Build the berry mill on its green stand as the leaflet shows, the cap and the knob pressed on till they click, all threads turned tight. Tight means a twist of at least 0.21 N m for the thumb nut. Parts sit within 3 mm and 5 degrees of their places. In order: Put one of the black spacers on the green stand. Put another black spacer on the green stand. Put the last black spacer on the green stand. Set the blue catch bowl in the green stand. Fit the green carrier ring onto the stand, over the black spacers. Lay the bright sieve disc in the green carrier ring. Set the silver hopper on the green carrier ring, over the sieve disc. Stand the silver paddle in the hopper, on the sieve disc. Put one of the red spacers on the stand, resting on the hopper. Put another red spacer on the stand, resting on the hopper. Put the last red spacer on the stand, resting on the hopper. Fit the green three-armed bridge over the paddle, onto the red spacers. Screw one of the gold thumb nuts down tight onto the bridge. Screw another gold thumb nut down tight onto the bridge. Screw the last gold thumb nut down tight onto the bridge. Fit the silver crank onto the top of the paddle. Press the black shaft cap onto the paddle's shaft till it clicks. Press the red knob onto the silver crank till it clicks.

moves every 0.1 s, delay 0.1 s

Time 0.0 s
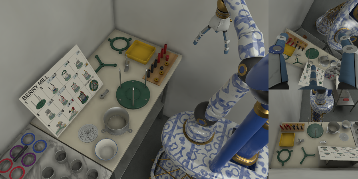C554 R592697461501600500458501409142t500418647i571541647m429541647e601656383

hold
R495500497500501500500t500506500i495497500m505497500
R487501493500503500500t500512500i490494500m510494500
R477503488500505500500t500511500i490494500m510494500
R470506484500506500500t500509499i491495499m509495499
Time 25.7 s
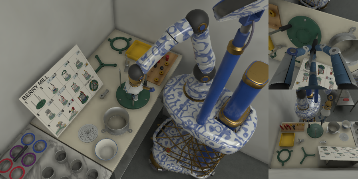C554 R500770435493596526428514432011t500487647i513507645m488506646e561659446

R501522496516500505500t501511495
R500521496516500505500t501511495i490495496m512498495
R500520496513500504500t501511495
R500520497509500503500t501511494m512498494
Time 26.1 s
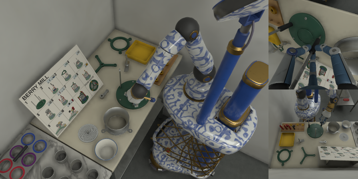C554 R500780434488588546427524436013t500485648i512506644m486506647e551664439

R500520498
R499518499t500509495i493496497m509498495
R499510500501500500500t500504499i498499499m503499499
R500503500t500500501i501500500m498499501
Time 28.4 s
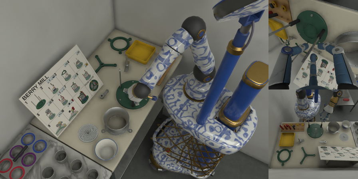C554 R500760432487586550427525437031t500476647i520511647m479512646e564659441

R502448507499502500500
R506452514497505502500
R512466528494509503500
R517482540491513504500
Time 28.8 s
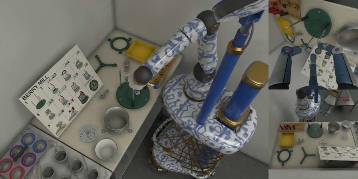C554 R503738438488588546422520441031t500476647i520511647m479512646e579655445

R519498546490516504500
R520508547490516504500
R520512547490516504500
R520513548490517504500
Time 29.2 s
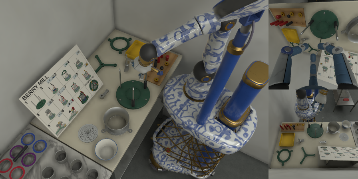C554 R511739455490593536411508456031t500476647i520511647m479512646e594654447

R520513548490517503500
R520513547490517502500
R520513547490517501500
R520513547491517501500
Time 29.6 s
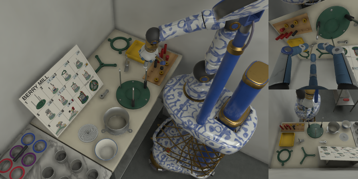C554 R520745475494597523402498479031t500476647i520511647m479512646e599654447

R519513547491517501500
R520514547491517500500
R519516546492517499500
R518521544493516499500
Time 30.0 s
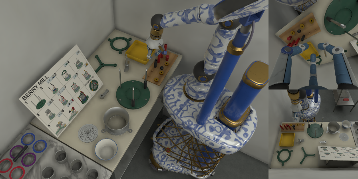C554 R530752497497600508400497508031t500476647i520511647m479512646e592654451

R515530537494513499500
R512538529495511498500
R507542518497507499500
R503541509499503499500
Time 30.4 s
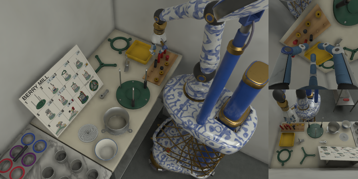C554 R535765509500600500403500524031t500476647i520511647m479512646e578656460

R501534503
R500525500501500500500
R500513499
hold
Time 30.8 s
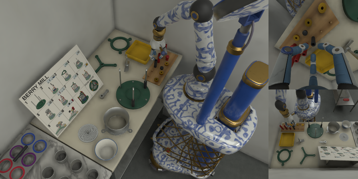C554 R536778511500600500403500525031t500476647i520511647m479512646e570658464

hold
hold
R500500500
hold
R500504500
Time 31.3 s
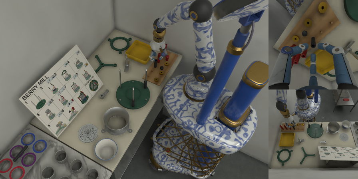C554 R536779510500600500403500525031t500476647i520511647m479512646e570658464

R499511500
R499516500
R499517500
R500513499
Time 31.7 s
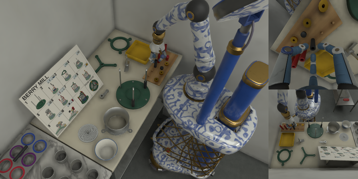C554 R535785510500600500403500525031t500476647i520511647m479512646e566660467

hold
hold
hold
Rt500505500i495498500m504498500
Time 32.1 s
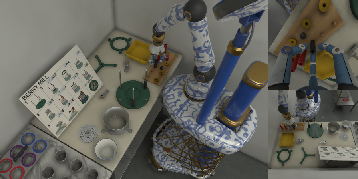C554 R535786510500600500403500525031t500476647i520511647m479512646e565660468

hold
Rt500505500i495497500m504498500
Rt500505500i495497500m504498500
Rt500505500i495497500m504498500
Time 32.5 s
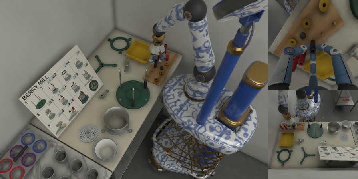C554 R535786510500600500403500525020t500482647i515509647m484510647e565660468

Rt500505500i495497500m504497500
Rt500501500i499499500m504497500
Rm502499500
Rt500507497i491494495m507496496
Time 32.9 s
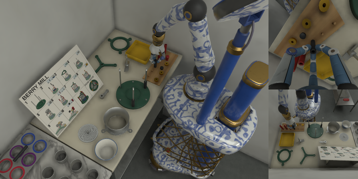C554 R535786510500600500403500525015t500484647i513508648m487508647e565660467

Rt500514493i483490490m514492491
hold
hold
Rm512493493
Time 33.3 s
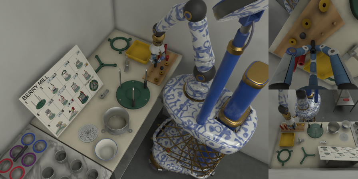C554 R535786510500600500403500525012t500486646i511507647m488507646e565660468

Ri486490491
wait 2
R500490500
R499480499500501500500
R494477495500505500500
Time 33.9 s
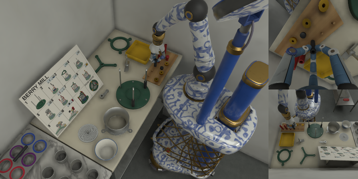C554 R535781510500600500404500526012t500486646i511507647m488507646e568659465

R487479489500509500500t500514493i484488489m514491491
R477481481500515500500t500512494i486489491m512492493
R469480475500520500500t500514493i484488489m514491491
R466477472499520500500t500515492i483487488m516490490
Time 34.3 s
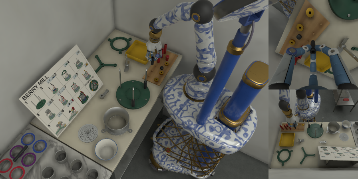C554 R524772501500600501412500548011t500486647i511507647m488507646e571657460

R467472473499518500500t500517491i481486486m518489488
R470468475499517500500
R471466476499515501500i481486487m517490489
R472464477500514501500
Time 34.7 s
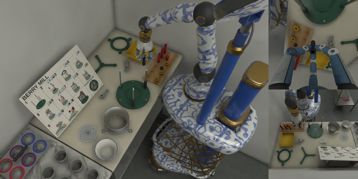C554 R511758491500600500426499568011t500486646i511507646m488507646e574656456

R472463477500513500500
R471464477499513500500
R470466477499514500500
R469469475499516500500
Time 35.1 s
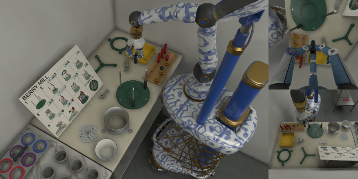C554 R500744482500600501439499580011t500486646i511507646m488507646e573656453

R467474473499518500500
R466481473499519500500e478506492
R468488475500520500500
R474494479500517500500
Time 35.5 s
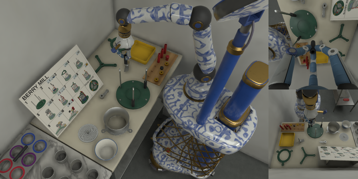C554 R486735471500600500464500593011t500486646i511507646m488507646e564658451

R482498485500512501500
R490500492500506501500i482485487m516489489
hold
hold
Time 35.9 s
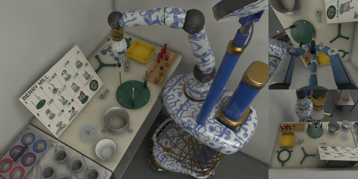C554 R481735467500600501475499597011t500486647i511507646m488507645e560660450

hold
R501505502498500501500
R502509503496501502500
R501509503
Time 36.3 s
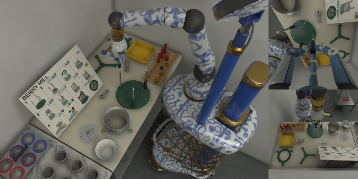C554 R481737467499600498475502597011t500486647i511507646m488507645e560660450

R501507501499500501500
R500507500
R500506500
R500507500
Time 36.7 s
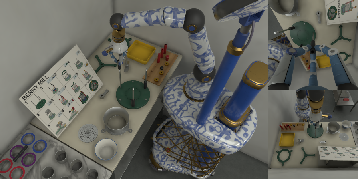C554 R481740468498600497475502597011t500486647i511507646m488507645e560660450

R500507500
R500508500
R500510500i483485488m516488490
R500513500
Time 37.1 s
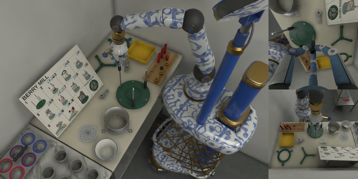C554 R481745468498600497475502597011t500486647i511507646m488507646e559660450

R500516500
R500521500500500500500t500513493i489488492m510492494
R500528500500500498500
R499531500500500494500
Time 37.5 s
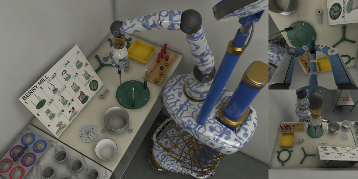C554 R481753468499600497475503597012t500485647i511506647m488506646e556662450

R499531500499499490500t500514493
R499525500499499490500
R499518500499500492500
R500509500500500495500
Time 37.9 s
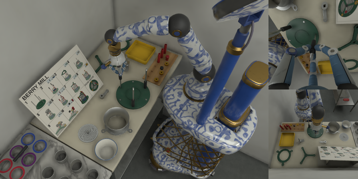C554 R481764468512599495475508597012t500485647i511506646m488506646e545667451

R501504500500500498500
hold
Rt500515492
R500501500500500499500
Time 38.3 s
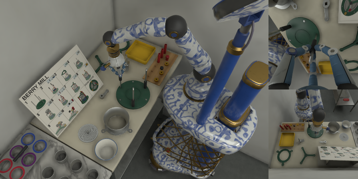C554 R481765468514599495476508597012t500485647i511506646m488506646e544668451

R499506501499500495500t500513494i490490494m509493495
R499513501498500491500i491490494m508494495
R498520501496500487500t500512494
R498524501495500484500
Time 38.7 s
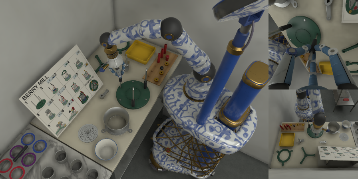C554 R481771468528596492477515596012t500484647i511506646m487506646e536674452

R497524501495500483500t500513494
R497522501496500484500i492491495m508494495
R499521500497500488500i493491496
R500521500498500491500
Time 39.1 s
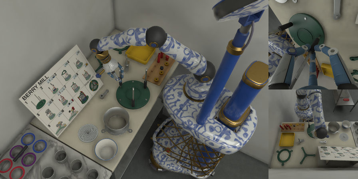C554 R480780468545588487481524595013t500483648i511505646m487506646e522689456

R500520500i494492497m508495496
R501518500t500511495i495494497m506496497
R501511500t500504498i498498499m502499499
Rt500499500i500500499m500500499
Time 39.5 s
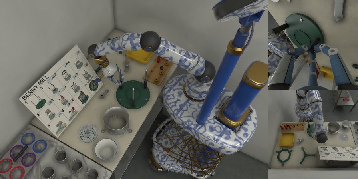C554 R480786468549586486482526595014t500483648i511505646m486506647e519694456

Rt500499500i501501500m499501500
Rt500499500i502501501m499501500
Rt500498500i503502501m498501500
Rt500495499i506504500m496503500
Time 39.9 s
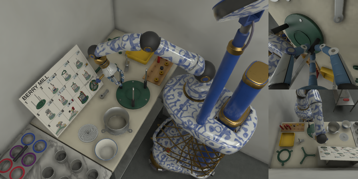C554 R480787468549586486482526595018t500480648i513507646m484507647e519694456

Rt500495499i508505500m495504500
Rt500497499
Rt500500499i503502501m498502500
hold
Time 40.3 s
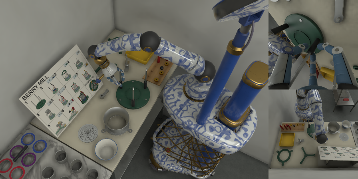C554 R480787468549586486482526595030t500477647i520511647m480511647e519694456

Rm500501500
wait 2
R499491500t500495500i505503500m495503500
R497480501t500489500i510506500m490506500
R496469501t500484500i514508500m486508500
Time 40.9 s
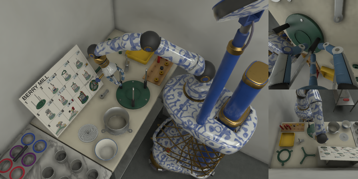C554 R479783468549586486482526595039t500472647i524513647m476514647e520693456

R496462501t500483500i516509500m485509500
R498456501t500483500i516510500m484509500
R500452500t500483500i516510500m484509500
R500451499t500482500i516510500m484510500
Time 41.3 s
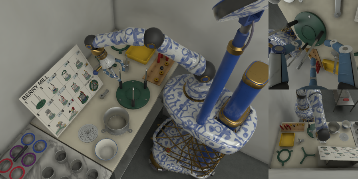C554 R478764468549586486482525595083t500450647i543525647m457524647e524687456

R500454495t500482500i516509500m484510500
R499468480500499502500t500482500i516509500m484509500
R497485463500499505500i511506499
R496500454501499506500
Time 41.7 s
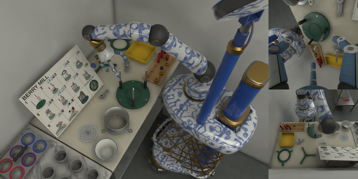C554 R477751460545588487480524595127t500428647i561536647m438535647e528682453

R496510453501499506500
R496514453501499507500
R496514452501499508500
R496513452501499508500e508495476
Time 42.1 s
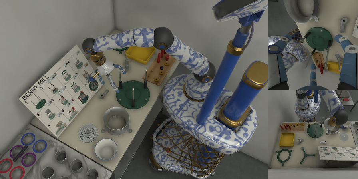C554 R475756440537593490476520595130t500426647i563537646m437536647e531678444

R496513453501499507500t500501500
R496513453501499507500
R496514453501499508500
R496514452501498508500
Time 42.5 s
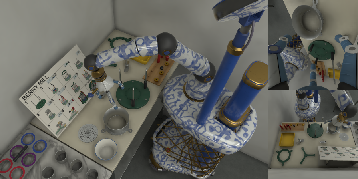C554 R472763417526596493472514595130t500427647i563537646m437536647e533678434

R496513452501498508500
R496514452501499508500
R496514453501499508500
R496513453501499507500
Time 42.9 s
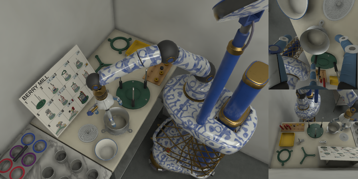C554 R470768399517598495469510595130t500427647i563537646m437536647e534681424

R496514452501498507500
R496514453501498508500
R496514453501499508500
R497513457501499507500
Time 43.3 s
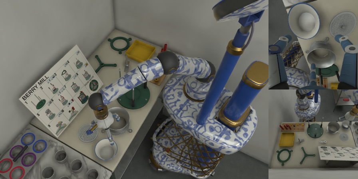C554 R468774379507600498467504594130t500427647i563537646m437536647e534687414

R497513463501499506500
R498515475501499505500
R499515487
R499510496
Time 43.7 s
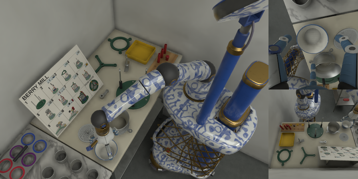C554 R466781367500600500465500594130t500427647i563537646m437536647e534693406

hold
hold
hold
R499506498
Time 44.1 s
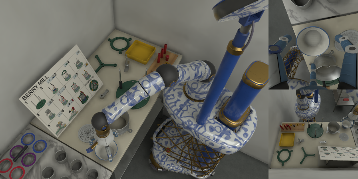C554 R466782367500600500465500594130t500427647i563537646m437536647e533693406

R498512497
R498514498
R499514499
R500513500
